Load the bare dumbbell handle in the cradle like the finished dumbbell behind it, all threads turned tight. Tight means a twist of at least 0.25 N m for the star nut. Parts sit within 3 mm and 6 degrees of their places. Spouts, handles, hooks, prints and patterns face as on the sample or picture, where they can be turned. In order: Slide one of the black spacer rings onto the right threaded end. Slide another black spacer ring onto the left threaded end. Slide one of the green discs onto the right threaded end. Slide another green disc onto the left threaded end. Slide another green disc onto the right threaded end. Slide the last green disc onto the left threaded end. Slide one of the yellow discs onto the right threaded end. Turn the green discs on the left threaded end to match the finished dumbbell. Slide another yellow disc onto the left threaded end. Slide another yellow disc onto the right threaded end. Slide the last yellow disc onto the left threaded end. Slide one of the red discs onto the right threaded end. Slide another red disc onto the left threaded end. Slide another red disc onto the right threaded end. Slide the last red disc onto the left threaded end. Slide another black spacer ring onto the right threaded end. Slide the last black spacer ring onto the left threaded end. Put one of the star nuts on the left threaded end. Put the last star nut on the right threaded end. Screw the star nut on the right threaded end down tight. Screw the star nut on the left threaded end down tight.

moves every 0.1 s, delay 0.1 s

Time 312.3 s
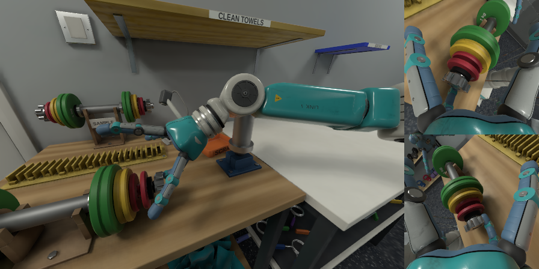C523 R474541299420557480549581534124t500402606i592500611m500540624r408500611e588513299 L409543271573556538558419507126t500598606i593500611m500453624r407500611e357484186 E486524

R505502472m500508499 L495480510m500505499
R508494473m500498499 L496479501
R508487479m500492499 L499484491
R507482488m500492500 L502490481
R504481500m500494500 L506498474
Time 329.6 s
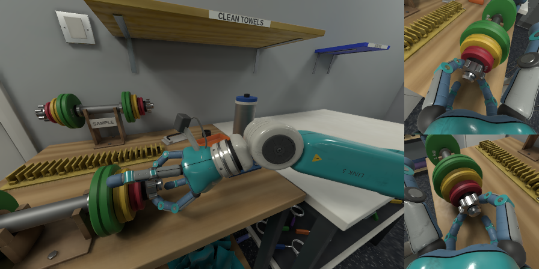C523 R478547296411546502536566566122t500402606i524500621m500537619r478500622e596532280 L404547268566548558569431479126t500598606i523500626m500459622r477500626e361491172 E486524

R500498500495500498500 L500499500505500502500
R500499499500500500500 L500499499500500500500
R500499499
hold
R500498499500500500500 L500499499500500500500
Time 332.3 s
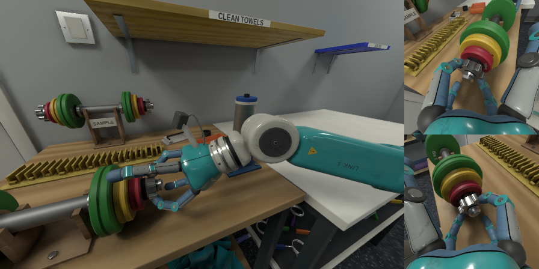C523 R478547296413549499538570560122t500402606i524500621m500537619r477500622e595530282 L405547268562537570575446462126t500598606i524500626m500459622r478500626e368503163 E486524

R500499500492500497500 L500499499508499503500
R500499500493500497500 L500499499508499503500
R500499499495500498500
R500499499
hold
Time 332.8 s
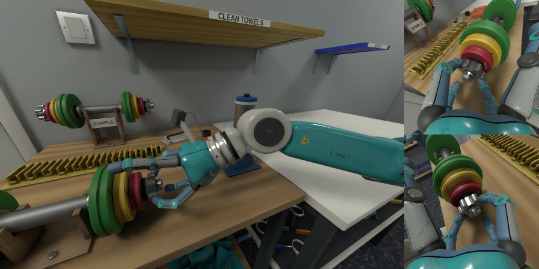C523 R478547296414551494541574554122t500402606i524500621m500537619r477500622e594529284 L405548268560533573577452458126t500598606i525500627m500459622r478500626e371507161 E486524

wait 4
R499500499
hold
hold
Li510500501r490500501
Li511500501r491500501
Li511500501r491500501
Li511500500r491500500
Li506500498r494500499
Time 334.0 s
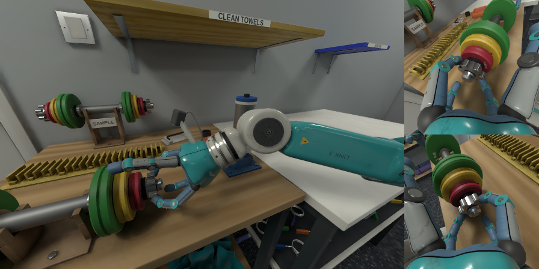C523 R478547297415552494541574554122t500402606i524500621m500537619r478500621e594529284 L405547268560532573577453458126t500598606i534500628m500459622r470500627e372507160 E486524

Li506500498r494500498
Li506500498r494500498
Li505500498r494500498
Li505500498r493500499
Li503500498r493500499
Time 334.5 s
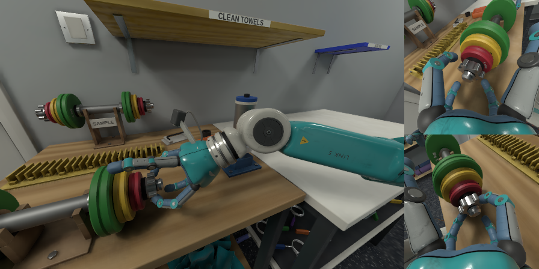C523 R478547297415552494541574553122t500402606i524500621m500537619r478500621e594529284 L405548268560532573577453457126t500598606i542500625m500459622r461500624e372507160 E486524

Lr495500499
hold
Ri505500500r495500500
Ri508500500r492500500
Rr493500500
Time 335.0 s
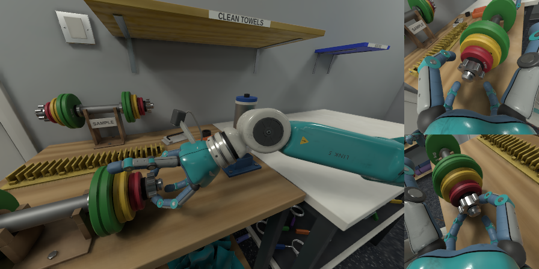C523 R478547296415552494541574553122t500402606i526500621m500537619r477500621e594529284 L405548268560532573577453457126t500598606i545500623m500459622r456500623e372507160 E486524

Ri509500500r493500499
Ri511500501r490500501
Ri512500501r488500502
Ri510500501r487500502
Rr490500501
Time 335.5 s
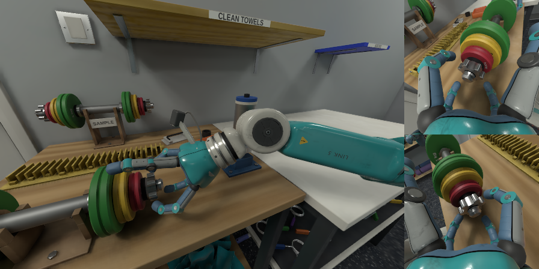C523 R478547296415552494541574553122t500402606i540500622m500537619r463500622e593529284 L405548268560532573577453457126t500598606i545500623m500459622r455500623e372507160 E486524

Ri503500501
hold
hold
R506499501 L496499498
R511497504 L490497496
